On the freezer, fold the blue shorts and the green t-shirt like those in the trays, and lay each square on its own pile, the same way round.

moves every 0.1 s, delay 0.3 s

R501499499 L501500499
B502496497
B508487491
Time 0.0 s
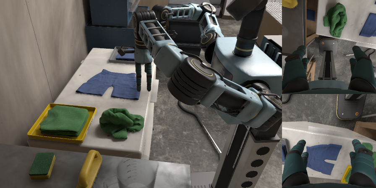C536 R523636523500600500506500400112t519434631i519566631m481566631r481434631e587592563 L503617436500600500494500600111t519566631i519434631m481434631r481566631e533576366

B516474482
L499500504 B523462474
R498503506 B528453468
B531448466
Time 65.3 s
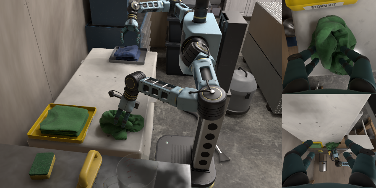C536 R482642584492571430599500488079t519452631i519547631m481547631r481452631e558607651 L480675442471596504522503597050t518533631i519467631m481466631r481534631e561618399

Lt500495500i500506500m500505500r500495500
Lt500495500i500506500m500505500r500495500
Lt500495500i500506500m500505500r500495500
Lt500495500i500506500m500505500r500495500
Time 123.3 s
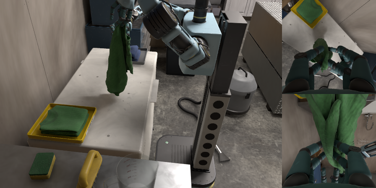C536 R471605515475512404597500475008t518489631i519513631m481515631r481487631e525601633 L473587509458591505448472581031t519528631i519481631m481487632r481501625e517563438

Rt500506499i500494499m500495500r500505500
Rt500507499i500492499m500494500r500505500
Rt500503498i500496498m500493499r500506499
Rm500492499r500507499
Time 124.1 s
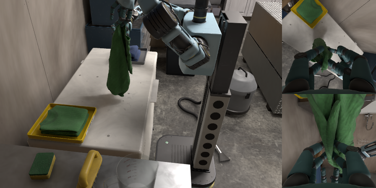C536 R471605515475512404597500475002t518493632i519511632m481510633r481492633e525601633 L473587509458591505448472581031t519528631i519481631m481487632r481501625e517563438

Rt500531478m500457465
hold
hold
hold
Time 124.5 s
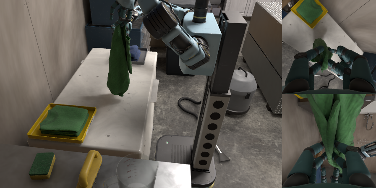C536 R471605515475512404597500475000t518494632i519511632m481509633r481493632e525601633 L473587509458591505448472581031t519528631i519481631m481487632r481501625e517563438

hold
hold
hold
hold
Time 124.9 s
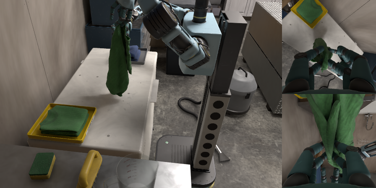C536 R471605515475512404597500475000t518494632i519511632m481509633r481493632e525601633 L473587509458591505448472581031t519528631i519481631m481487632r481501625e517563438

hold
hold
hold
Li500492500m500495498r500516505
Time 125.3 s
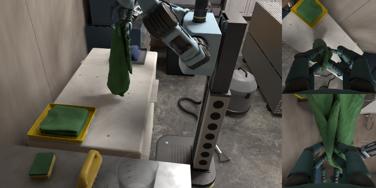C536 R471605515475512404597500475000t518494632i519511632m481509633r481493632e525601633 L473587509458591505448472581031t519528631i519481631m481487632r481501625e517563438

Lt500501500i500490500m500480498r500536506
Lm500477497r500540505
Lm500483499r500523503
Lm500496500r500504500
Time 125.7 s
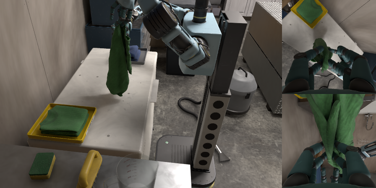C536 R471605515475512404597500475000t518494632i519511632m481509633r481493632e525601633 L473587509458591505448472581036t519528631i519476631m481484631r481512628e517563438

Lm500502501r500495500
Lr500494500
hold
L501499499
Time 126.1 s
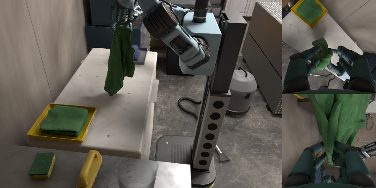C536 R471605515475512404597500475000t518494632i519511632m481509633r481493632e525601633 L474587509458591505448472581041t519529631i519471631m481468630r481534631e517563438

R501499502502500500500 L501496494502499499500
R502499504503500500500 L502493488505498498500
R502498506505500500500 L502491483507496498500
R503499506506500500500 L502491479509495497500
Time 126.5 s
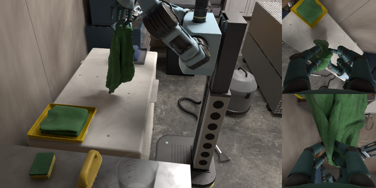C536 R471605515475512404597500475000t518494632i519511632m481509633r481493632e525601633 L473587509458591505448472581042t519529631i519471631m481470631r481530631e517563438

R503498507506500500500 L502491478510495496500
R503498508507500500500 L502491478510495496500
R502497508507500500500 L502492479511494496500
R502497508507500500500 L503494481511494495500
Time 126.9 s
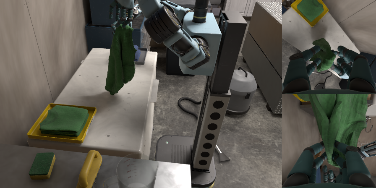C536 R472605517475517405597501475000t518494632i519511632m481509633r481493632e526598634 L474584504460591511444467576042t519529631i519471631m481470631r481529631e519564433

R503496509507500500500 L503497482512494494500
R503496509507501501500 L503500484512495492500
R503495510507501501500 L503504485512495491500
R503494510507501501500 L504507485513495491500
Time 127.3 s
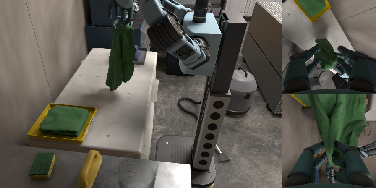C536 R472604520475525407597503475000t518494632i519511632m481509633r481493632e529592634 L474582497465591521437460566042t519529631i519471631m481470631r481529631e522570425

R504493510507500500500 L504510485513495490500
R504492510507501500500 L504512485514495490500
R504491510507501500500 L504515485514495490500
R504490510507501501500 L504518486514495490500
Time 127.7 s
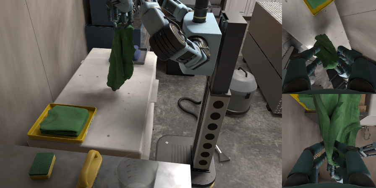C536 R472603523474531409596506474000t518494632i519511632m481509633r481493632e531588635 L475583493471590532430458558042t519529631i519471631m481470631r481529631e523574420

R504489510507500501500 L504520487514495489500
R504489510507500501500 L504522488515495489500
R503489510507500501500 L504523489515495489500
R503489510507501501500 L504524490515495489500
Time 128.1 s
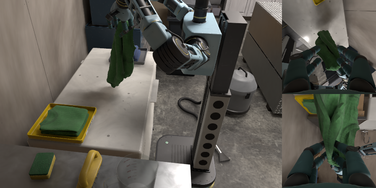C536 R473601526473538412596508474000t518494632i519511632m481509633r481493632e535583636 L476588488479587545423457547042t519529631i519471631m481470631r481529631e526582414

R504489509507501501500 L503525492515495489500
R504489509508501501500 L503525493515495489500
R504490508508501501500 L502524495516495489500
R503490508507500501500 L502523497516496489500
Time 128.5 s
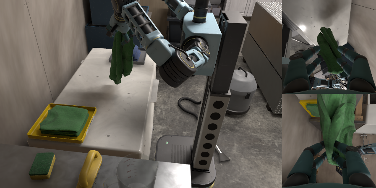C536 R474597530472546416596512475000t518494632i519511632m481509633r481493632e538579635 L477597485487579560414461533042t519529631i519471631m481470631r481529631e532593406

R503491508506500501500 L501523498516496489500
R503492508506500500500 L501523500516496490500
R504493508506500500500 L501523501516497490500
R504492507506500501500 L502523501516497490500
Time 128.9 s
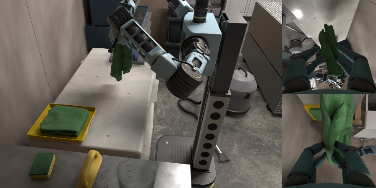C536 R475594532471552419596515475000t518494632i519511632m481509633r481493632e539576635 L478604483492569572409466523042t519529631i519471631m481470631r481529631e536599403

R504492507505500501500 L502523502515497490500
R503493506505500501500 L502523503515497491500
R503493506505500501500 L501522504515497491500
R503494506505501501500 L502522504515497491500
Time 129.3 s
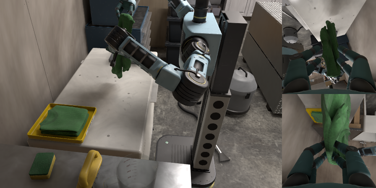C536 R475592534471557423596517476000t518494632i519511632m481509633r481493632e541574634 L478611484497556583405473514042t519529631i519471631m481470631r481529631e542604401

R503494506505501501500 L502522505514497491500
R503494505505500501500 L502522505513497492500
R503494505504500501500 L502522506513497492500
R503494505504500501500 L502521506512497493500
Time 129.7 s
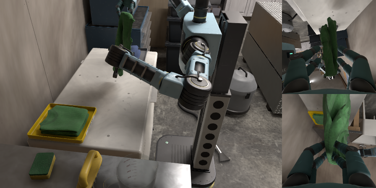C536 R476590536470561426595519477000t518494632i519511632m481509633r481493632e542572634 L478619485499541591402481507042t519529631i519471631m481470631r481529631e546608400

R503495504504500501500 L502520507512498493500
R503495504504500501500 L502519507511498494500
R502496503504500501500 L503518507510498494500
R502496504 L502517507509498494500
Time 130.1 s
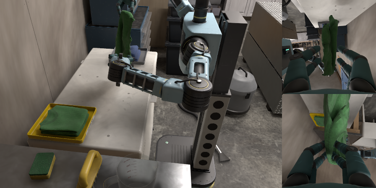C536 R476588538469564430595521478000t519494632i519511632m481509633r481493632e543571633 L478625487499527596401489502042t519529631i519471631m481470631r481529631e547609400

R502496503503500500500 L503515507509498494500
R503497503 L502514507508498495500
R502498502502500500500 L502509505
hold
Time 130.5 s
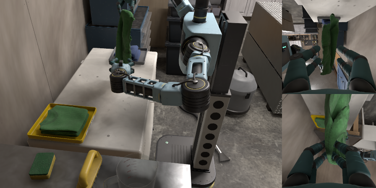C536 R477587539469566432595523479000t519494632i519511632m481509633r481493632e543569632 L479631489498515599400496499042t519529631i519471631m481470631r481529631e547610400

hold
hold
hold
hold
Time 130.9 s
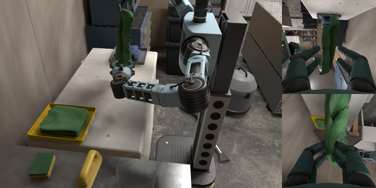C536 R477587539469568434595523479000t519494632i519511632m481509633r481493632e543568632 L479634491497509600400500497042t519529631i519471631m481470631r481529631e546610400

hold
R502499501 L501499502
hold
R502499502
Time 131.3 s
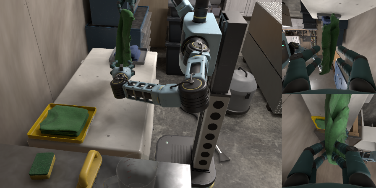C536 R477587539469568434595523479000t519494632i519511632m481509633r481493632e543568632 L479634491497509600400500497042t519529631i519471631m481470631r481529631e546610400

hold
hold
hold
R501499500500503500500 L501500502
R500498500500505500500 L501500503501499500500
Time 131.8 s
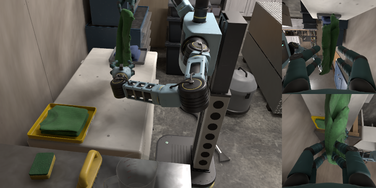C536 R477587540469568434595523479000t519494632i519511632m481509633r481493632e543569632 L479634491497509600400500497042t519529631i519471631m481470631r481529631e545610400

R499498500500508500500 L501501504
R499497501500509499500 L501501504501498500500
R499497501500510499500 L501501505
R498497501500511499500 L500501506500498500500
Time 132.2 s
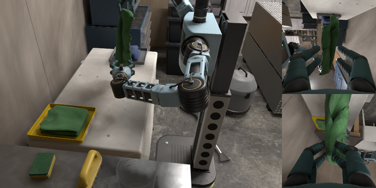C536 R477587540467568435594523476000t519494632i519511632m481509633r481493632e544568632 L479634492497509600400500497042t519529631i519471631m481470631r481529631e545610400

R498496501500512499500 L500501506500497500500
R497496501501513499500 L500501506501497500500
R498495501501514499500 L500501507501497500500
R498495500501515499500 L500501507501497500500
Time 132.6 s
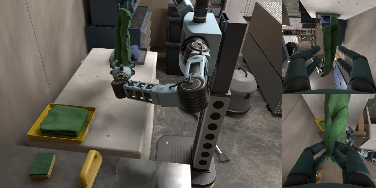C536 R475586540460568439591522465000t518494632i519511632m481509632r481493632e546566631 L478635493495508600400500495042t519529631i519471631m481470631r481529631e545610400

R497496501500516498500 L500501507501497500500
R497496501500516498500 L500502507500497500500
R497495501500516498500e501491489 L500502507501497500500
R497495500500516499500e497493490 L500502508501497500500
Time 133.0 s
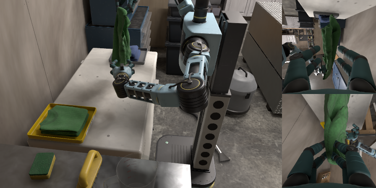C536 R474585540452570446585521451000t518494632i519510632m481509632r481493632e548561628 L478635495491507599400500491042t519529631i519471631m481470631r481529631e545611400

R496495500500516499500e495495491 L500502508501497500500
R496495500500516499500m500458466e497493488 L500502508500497500500
R496495501500516498500e496493488 L500501507500496500500
R497495501500515498500e495493487 L500501507
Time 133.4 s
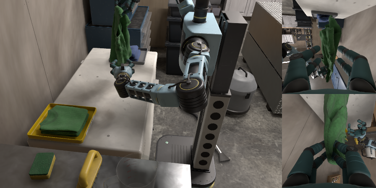C536 R472583540445571456575519437000t518494632i519510632m481509632r481492632e549558624 L477636497488506599401500488042t519529631i519471631m481470631r481529631e544611400

R497495501500515498500e495493487 L500501507501497501500
R497496501501515499500e494494486 L500502507501497501500
R497496501501515499500e493495487 L500502507501497500500
R497496500500514499500 L500501507501497500500
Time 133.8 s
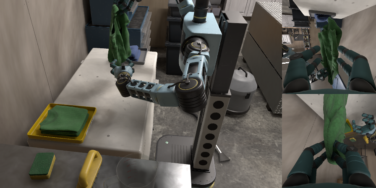C536 R470582540439573467562517423000t518494632i519510632m481509632r481492632e548555620 L477637500484505599401500484042t519529631i519471631m481470631r481529631e543611401

R497495500500514499500 L500501507501497500500
R498496500500513499500 L500501507
R498496501500512499500 L500501506500497500500
R499497501500511499500 L500501505
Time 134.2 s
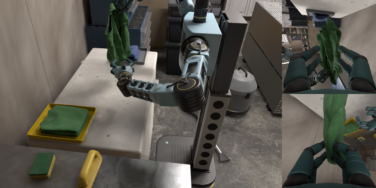C536 R469581540436574477550517415000t518494632i519510632m481509632r481492632e546554616 L476637502481504598402500481042t519529631i519471631m481470631r481529631e542611401

R499497501500509499500 L500501505500498500500
R499497501500508499500e495498490 L501500504501498500500
L501500503
R500499501500503500500
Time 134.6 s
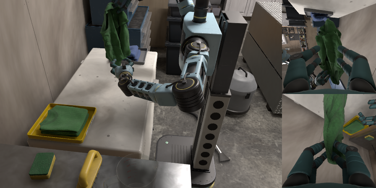C536 R468580540435575486539516409000t518494632i519510632m481509632r481492632e546551612 L476638503479504598402500478042t519529631i519471631m481470631r481529631e541611401

hold
hold
R502499501
hold
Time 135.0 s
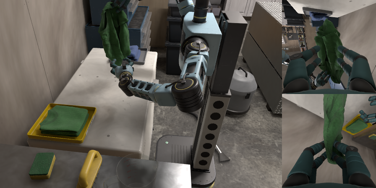C536 R467579540435575489534516407000t518494632i519510632m481509632r481492632e545551609 L475638504477503597403501477042t519529631i519471631m481470631r481529631e541611401

hold
hold
hold
hold
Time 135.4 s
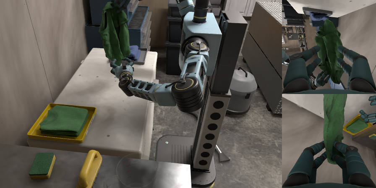C536 R467579540435575490534516407000t518494632i519510632m481509632r481492632e545551609 L475638504477503597403501477042t519529631i519471631m481470631r481529631e541611401

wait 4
R501499501500499500500 L500499501500501500500
R501499501500497500500 L499498501500503500500
R501500502500495500500 L497498501500504500500
R501500502500494500500 L496498500500505501500
R501500502500493500500 L495497500500505501500
R502499502500492500500 L495497500500505501500
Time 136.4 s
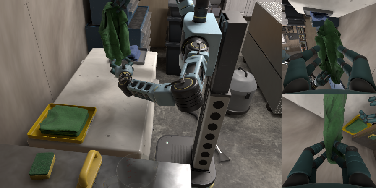C536 R467579540435575488535516408000t518494632i519510632m481509632r481492632e545551609 L475638504479503598402501479042t519529631i519471631m481470631r481529631e540611401

R502499502500492500500 L495496500500506500500
R502499502500491500500 L495497500500506500500
R502499502500491500500 L495496500500506500500
R501500502500490500500 L494496500500506500500
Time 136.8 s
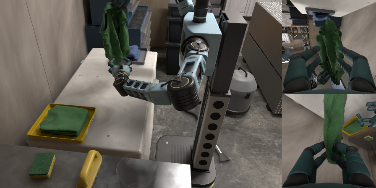C536 R467579540436575483543516411000t518494632i519510632m481509632r481492632e544552612 L473637504484503599401500484042t519529631i519471631m481470631r481529631e537611402

R501499502499490500500 L493496500501507500500
R501499502499490500500 L493497500501507500500
R501499502500490500500 L493497500501508500500
R501499502500489500500 L493497500500507500500
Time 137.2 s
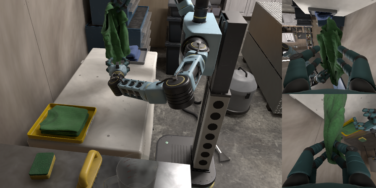C536 R467579541439575476553516417000t518494632i519510632m481509632r481493632e543555616 L471636503493502600400500493042t519529631i519471631m481470631r481529631e532610404

R502500501500489500500 L493496500500507500500
R502499501500489500500 L493496500500507500500
R501499502500489500500 L493496500501508500500
R501499502500489500500 L494496500501508500500
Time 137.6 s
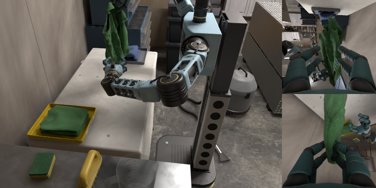C536 R467579541442575469562516423000t518494632i519510632m481509632r481493632e542557618 L469635503500502600400500500042t519529631i519471631m481470631r481529631e528610406

R501500501499490500500 L494496500501507500500
R501500501499490500500 L494496500500507501500
R501499501500490500500 L494496500500507501500
R502499501500490500500 L494497500500507501500
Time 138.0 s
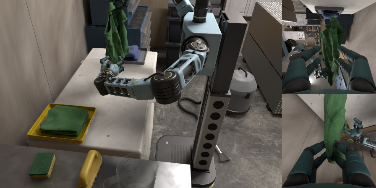C536 R467579541447575462572516432000t518494632i519510632m481509632r481493632e540561621 L466634503510501600400501510042t519529631i519471631m481470631r481529631e522609409

R501499502500491500500 L494497500500506500500
R501500502500492500500 L495497500500506500500
R501500501500492500500 L495497501501505500500e487497510
R502499501500493500500 L496497501501505500500
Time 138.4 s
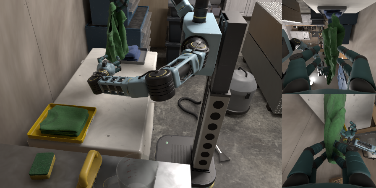C536 R467579541451575456578516439000t518495632i519510632m481509632r481493632e539562622 L464633502517501599401500517042t519529631i519471631m481470631r481529631e519609412

R501499501500493500500 L496498500501504500500
R501499501500494500500 L497498500500504500500
hold
hold
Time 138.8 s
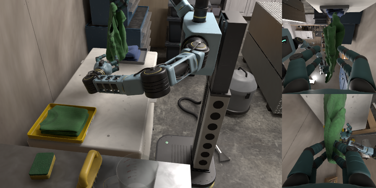C536 R467579541455576452583516447000t518495632i519510632m481509632r481493632e537564623 L462633502523500597403500523042t519529631i519471631m481470631r481529631e514608416

hold
hold
hold
hold
